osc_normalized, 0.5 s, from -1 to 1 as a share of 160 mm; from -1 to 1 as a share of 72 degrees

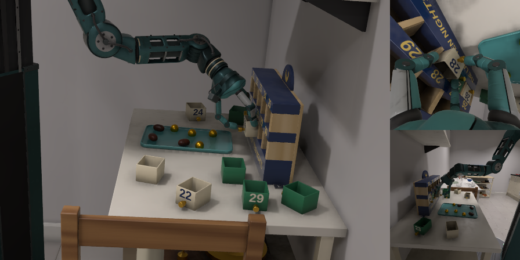R 503 320 107, 43 23 -87, -81 52 -26, 64, tips 0 -45 153, 26 15 149, -39 23 153. Base. Camera 1025 -971 583, -43 83 -35, 87 48 7

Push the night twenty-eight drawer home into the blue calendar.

[-0.155, -0.101, -0.009, -0.005, 0.010, -0.007, 0.00, 0.000, 0.013, 0.000, 0.027, 0.016, 0.008, 0.013, -0.011, 0.001, 0.000, 0.000, 0.000]
